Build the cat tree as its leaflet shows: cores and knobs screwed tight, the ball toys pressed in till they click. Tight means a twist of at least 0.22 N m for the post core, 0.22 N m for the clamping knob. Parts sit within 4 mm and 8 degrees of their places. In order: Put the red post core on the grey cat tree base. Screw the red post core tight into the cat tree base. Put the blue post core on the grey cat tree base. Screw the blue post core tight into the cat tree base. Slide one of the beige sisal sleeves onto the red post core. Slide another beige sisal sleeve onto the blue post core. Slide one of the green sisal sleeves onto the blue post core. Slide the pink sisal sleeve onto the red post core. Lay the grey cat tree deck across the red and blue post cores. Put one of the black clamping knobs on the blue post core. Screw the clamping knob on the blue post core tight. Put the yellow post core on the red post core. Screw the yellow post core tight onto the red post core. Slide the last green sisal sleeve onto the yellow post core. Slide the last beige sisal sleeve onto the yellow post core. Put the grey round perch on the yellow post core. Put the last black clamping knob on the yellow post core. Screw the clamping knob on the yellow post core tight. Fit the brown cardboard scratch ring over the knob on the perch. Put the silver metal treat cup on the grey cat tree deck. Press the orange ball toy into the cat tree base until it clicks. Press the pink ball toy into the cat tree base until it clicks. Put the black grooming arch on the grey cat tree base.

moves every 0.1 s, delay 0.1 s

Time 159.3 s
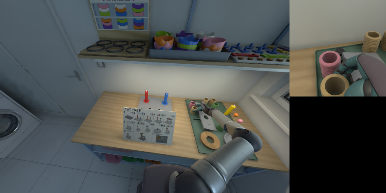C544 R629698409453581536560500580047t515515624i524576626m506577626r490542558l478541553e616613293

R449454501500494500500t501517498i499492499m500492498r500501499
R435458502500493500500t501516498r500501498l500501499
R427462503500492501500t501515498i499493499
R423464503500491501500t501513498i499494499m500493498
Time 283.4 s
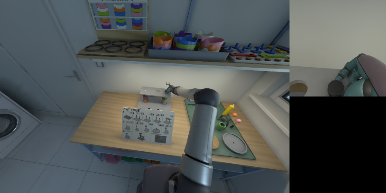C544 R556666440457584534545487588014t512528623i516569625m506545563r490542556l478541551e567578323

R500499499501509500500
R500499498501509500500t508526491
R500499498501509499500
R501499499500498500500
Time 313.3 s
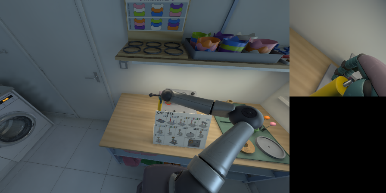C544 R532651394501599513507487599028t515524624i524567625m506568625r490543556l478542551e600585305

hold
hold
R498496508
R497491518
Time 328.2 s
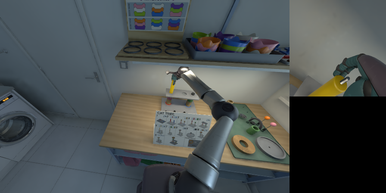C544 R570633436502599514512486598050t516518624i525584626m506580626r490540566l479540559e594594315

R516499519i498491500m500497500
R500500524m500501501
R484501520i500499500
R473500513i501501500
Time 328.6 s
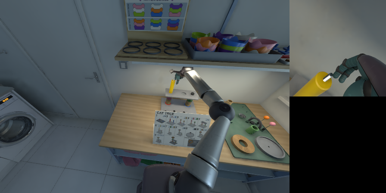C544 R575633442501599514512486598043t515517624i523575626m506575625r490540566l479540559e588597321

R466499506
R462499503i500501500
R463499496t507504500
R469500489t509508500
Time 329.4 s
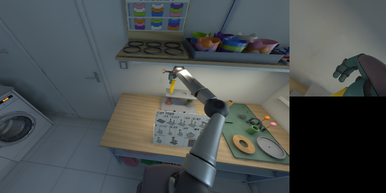C544 R561633439502599514512486598043t516518624i523576625m506576626r490540566l479540559e589593320

R534500490t499499500
R540500494
R536500501m498491498
R530499509m499491498
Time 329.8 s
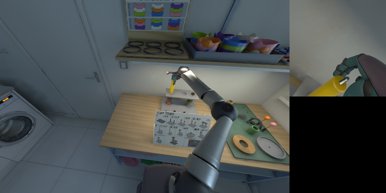C544 R570633436502599514512486598049t515518624i525583626m506579626r490540566l479540559e594594316

R515499518i499492499m500498499
R499499522i500497500m500501500
R483500519i500499500
R472499512i500501500
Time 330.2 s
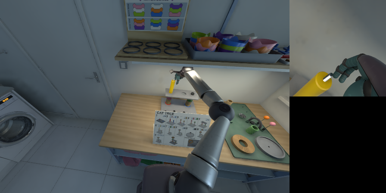C544 R575633442502599514512486598043t515517624i524575625m506575625r490540566l479540559e588597321

R466499507
R463499503
R464500497t507504500
R470500489t509509500
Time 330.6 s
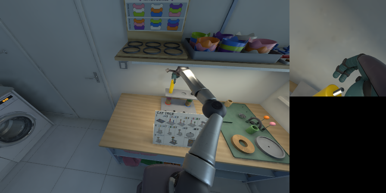C544 R567633445502599514512486598051t508510624i524576625m506576625r490540566l479540559e584597324

R486500480t505507500
R500499474t500502500
R516499477t498499500
R527500484
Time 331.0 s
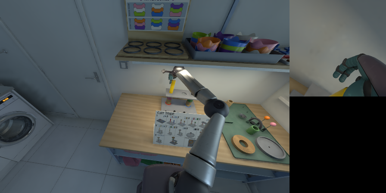C544 R561633439502599514512486598042t516519624i524576625m506576625r490540566l479540559e589593319

R534500490
R540500494m499496500
R537500501m499491499
R530499509m500492499
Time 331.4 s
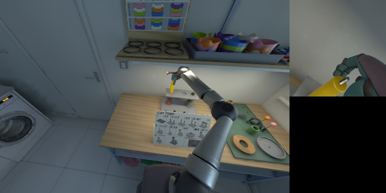C544 R570633436502599514512486598049t515517624i525583625m506579626r490540566l479540559e593594316

R515499517i498492500m500498500
R499500522i500497500m500501500
R483500519i500499500
R473499513i500501500
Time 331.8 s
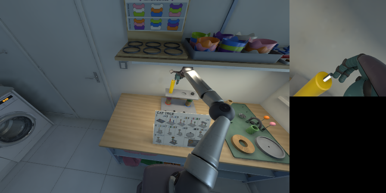C544 R574634442502599514512486598043t515517624i524575625m506576625r490540566l479540559e588597321

R466499507
R463499503i500501500
R463499496t507504501
R469500489t510509501
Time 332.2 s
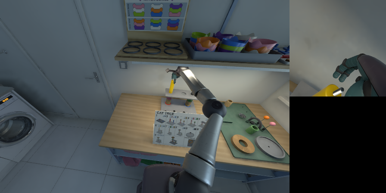C544 R565634445502599514512486598051t509510624i523576625m506576625r490540566l479540559e583596324

R486500480
R501500474t501502500
R516499477t498499500
R528499484e521503486
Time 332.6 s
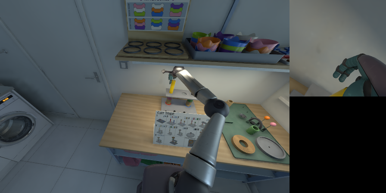C544 R560634440502599514512486598043t517518625i523576625m506576625r490540566l479540559e587593321

R534500490
R540500494
R538500501m498491499
R532499509m498490499
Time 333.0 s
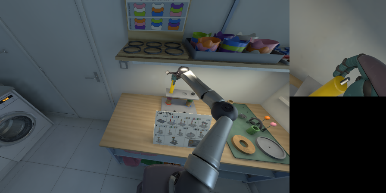C544 R568634437502599514511486598050t515517625i525580626m507583626r490540566l479540559e593594316

R517499517i498492500m500497500
R500500522i500497500m500501500
R483500519i500499500
R473499513i500501500
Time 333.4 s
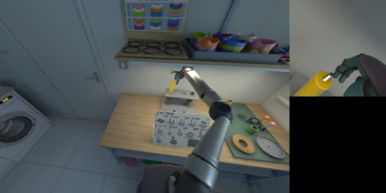C544 R575634442502599514512486598044t515517625i524575625m506575625r490540566l479540559e588597321

R466499507
R463499503
R463499496t507504500
R468499488t511508500
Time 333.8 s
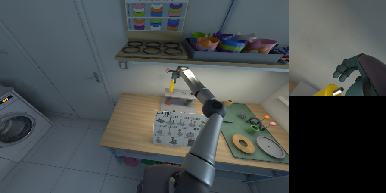C544 R566634445502599514512486598052t507510624i524576625m506576625r490540566l479540559e583596324

R484499480t508509499
R500500474t501502500
R516500478t499499500
R528500484t498498501
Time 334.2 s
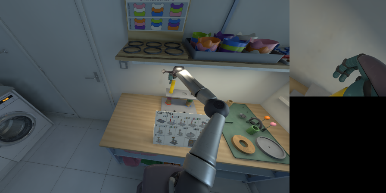C544 R561633439502599514512486598043t517519624i524576626m506576625r490540566l479540559e589593319

R535500490
R541500494
R538499501t499500500m498491499
R532499508m499491498
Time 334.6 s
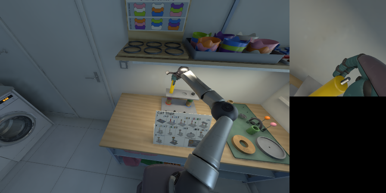C544 R570634436502599514511486598050t516517625i526582626m506580626r490540566l479540559e594594316

R520499509i498492499m500497499
Ri500497500m500501500
R502500503i500499500
Ri500501500
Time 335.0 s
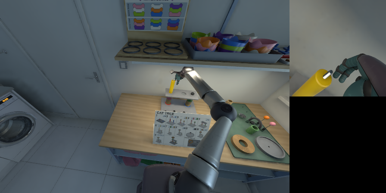C544 R576634439502599514512486598043t515517625i524575625m506575625r490540566l479540559e592596318

hold
hold
R490499500
R481500501
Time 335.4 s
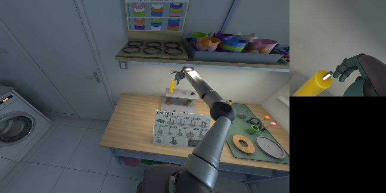C544 R576634440502599514512486598044t515517625i524576625m506576625r490540566l479540559e592596318

R475502502
R477505502
R484505501
hold
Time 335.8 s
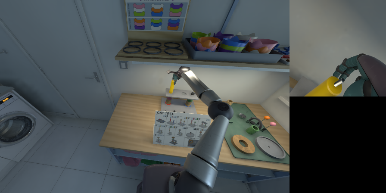C544 R569635441502599514512486598044t515517625i524576625m506576625r490540566l479540559e589595320

hold
Rt500502499
Rt500506499i500498500m500498500r500500499
Rt500505500i500496500m500496500r500501500
Rt500510500i500488500m500488500
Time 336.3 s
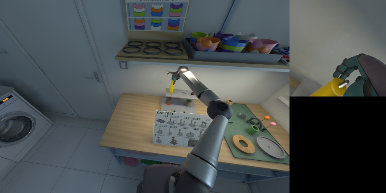C544 R568635441502599514512486598040t515521624i524575625m506575625r490540566l479540559e589595320

Rt500504500i500498500m500499500
Rt501514497i499496499m500496498r500500498l500500498
Rt503526492i499491497m500492496r500500497
Rt503530489i499487496m500488495l500500497
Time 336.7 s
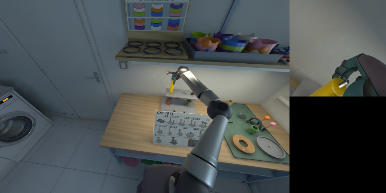C544 R568636441502599514512486598031t515524624i523570625m506570624r490541565l479540558e589595320

Rt503532488i499485496m500486495r500500497
Rt503532488i498484496m499485495r500500497l501501498
Rr500500497l501501498
Rr500500497l500501498
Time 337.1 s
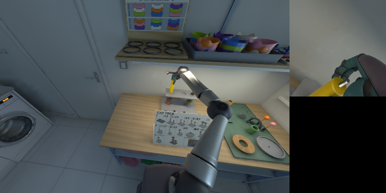C544 R568636441502599514512486598028t515526624i524569625m506569624r490540561l479540555e589596320

Rl500500498
Rr500501497l500500498
hold
R500499499500501500500
R500499499501507500500r499501499l500501499
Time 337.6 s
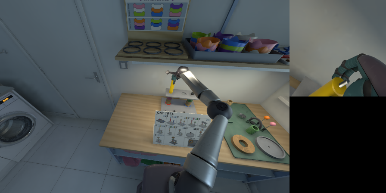C544 R568636441502599513513486598028t515526624i524569625m505568624r491541557l479541552e589595320

R500499499500514500500
R500499499500520500500
R500499499500523500500t505532488r500501499l500500499
R500499499501525500500
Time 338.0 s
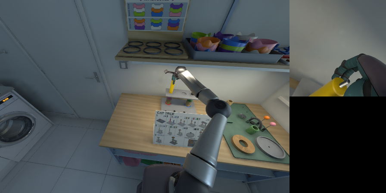C544 R568636440503599513526487596028t512526624i524568625m505569625r490542557l478542552e587593321

R500499499501525499500
R500499499501525499500
R500499499500524499500t509532488
R501499499500520500500
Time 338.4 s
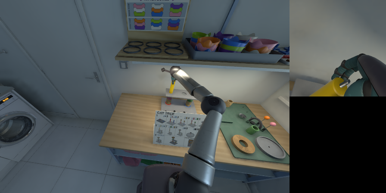C544 R568636440507599512552486584028t510526624i524568625m506569625r490543556l478542551e579590324

R501499499500515500500t511532488
R501499498500512500500
R501499498500510500500t513532488
R501499498500497500500
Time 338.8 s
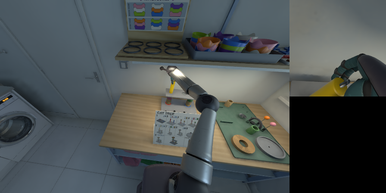C544 R568636440509599510564486576027t510526624i525568625m506569625r490543556l478542551e574590327

hold
hold
Rt513533487i496485495m500485494
hold
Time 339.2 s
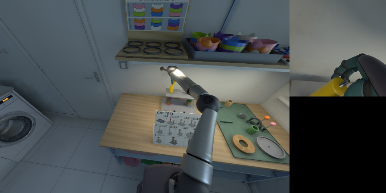C544 R568636440508599511560486579028t512526624i525568625m506569625r490543556l478542551e576590326

R500499499500504500500
R501499499500510500500
R501499499500512500500
R501499498500510500500
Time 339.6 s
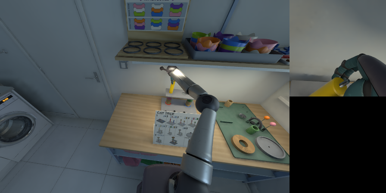C544 R568636440509599510564487575028t512526624i524568625m506569625r490543556l478542551e574590327

Rt514533487i497484495
hold
hold
hold
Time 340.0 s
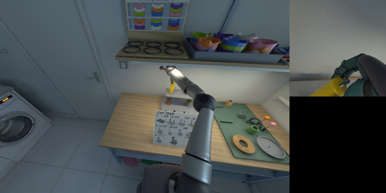C544 R568636440509599510567487573028t512526624i524568625m506569625r490543556l478542551e572590327

Rt508517496i498492498m500492498
Rt499500500i500499500m500499500
Rt500498500i500502500m500502500
Rt500496500i500504500m500504500
Rt502491500i499508500m500509500r500499502l500499501
R500499499t503492500i499508500m500506500r500497503l501498505
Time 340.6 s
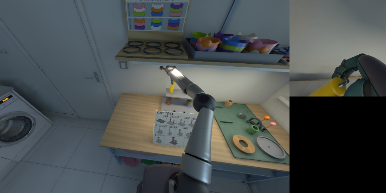C544 R568636440509599510568487572035t512522624i524572625m506572625r490543556l478541551e572590328

Rt503496500i499503500m500502500r500498506l500499504
Rr500499504l500499503
Rt501501500l501499504
Rr500500502l501499504
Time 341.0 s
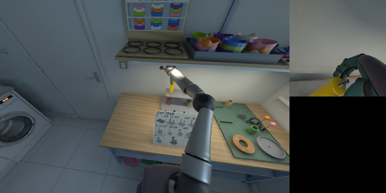C544 R568636440509599510568487572045t515516624i523577625m506576625r490540562l478540555e572590328

Rr500500502
Rr500500502
Rr500500502l500500501
Rr500500502
Rr500500502
hold
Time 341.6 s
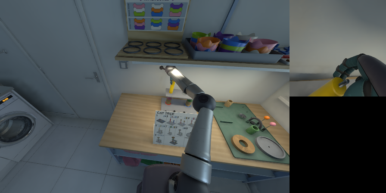C544 R568635440509599510568487572045t515517624i523577625m506576625r490540566l479539559e572590328

hold
R507499492
R515499485
R525499476
R532499469t500494500i500506500m500507500
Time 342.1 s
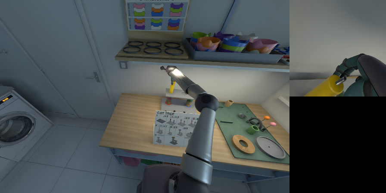C544 R571635437510599510568486572045t515517624i523577625m506576625r490540566l479539559e576588325

R532499463t500489500i500511500m500512500
R528499458
R515499452
R502500448
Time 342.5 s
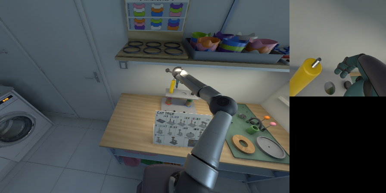C544 R580635425510599510568486572066t515507624i523587625m506588625r490540566l479539559e588582314

R493500453e521481469
R491500462
R494500476
hold
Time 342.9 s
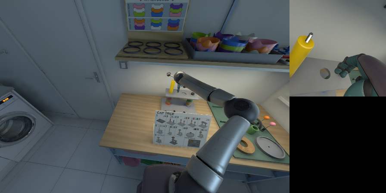C544 R578636413510599510568486572067t515506624i523587625m506588625r490540566l479539559e593577306

hold
hold
R500499498
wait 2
B500494500
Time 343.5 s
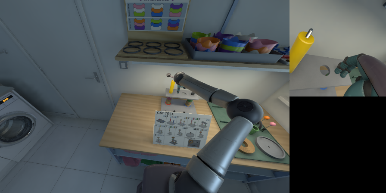C544 R578636412509599510568487572067t515506624i523587625m506588625r490540566l479539559e594576305

B500484500
B499471500
B499459500
B499449500
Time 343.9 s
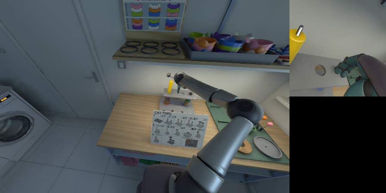C544 R579636412510599510568486572067t515506624i523587625m506588625r490540566l479539559e595576305

B499442500
B498437500
B498433500
B498432500
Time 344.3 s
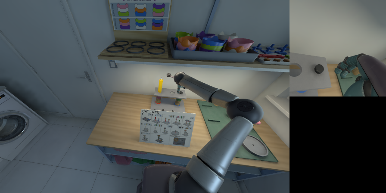C544 R578636412509599510568487572067t515506624i523587625m506588625r490540566l479539559e594576305

B498433500
B498436500
B498442500
B499450500
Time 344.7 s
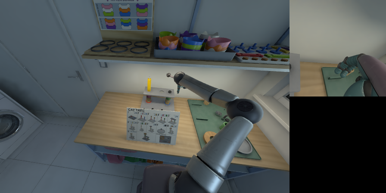C544 R578636412509599510568487572067t515506624i523587625m506588625r490540566l479539559e593576305

B499459500
B500469500
B500481500
hold
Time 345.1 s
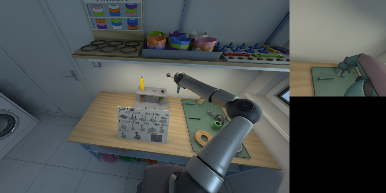C544 R577636412509599510568487572067t515506624i523587625m506588625r490540566l479539559e592576305

hold
hold
hold
hold
